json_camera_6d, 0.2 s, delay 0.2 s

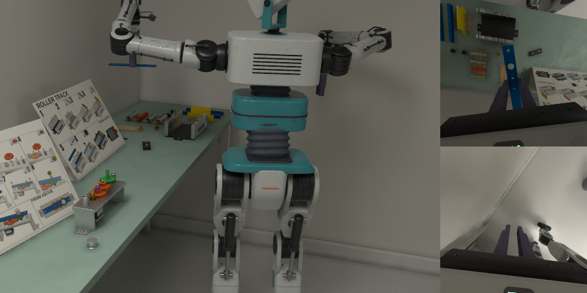R 468 -252 2376, -5 94 33, 26 33 -91, 20. L -368 -350 2145, -4 94 33, 4 33 -94, 27. Base. Camera 719, 4 -94 -33
{"right": {"position": [0.468, -0.252, 2.376], "rotation": [0.965, -0.045, 0.260, 0.260, 0.334, -0.906], "gripper": 0.020}, "left": {"position": [-0.368, -0.350, 2.145], "rotation": [0.998, 0.025, 0.053, 0.042, 0.332, -0.942], "gripper": 0.027}, "base": [0.000, 0.000, 0.000]}

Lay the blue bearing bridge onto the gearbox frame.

{"right": {"position": [0.468, -0.252, 2.376], "rotation": [0.965, -0.044, 0.260, 0.260, 0.334, -0.906], "gripper": 0.020}, "left": {"position": [-0.368, -0.351, 2.145], "rotation": [0.998, 0.026, 0.053, 0.041, 0.333, -0.942], "gripper": 0.017}, "base": [0.000, 0.000, 0.019]}
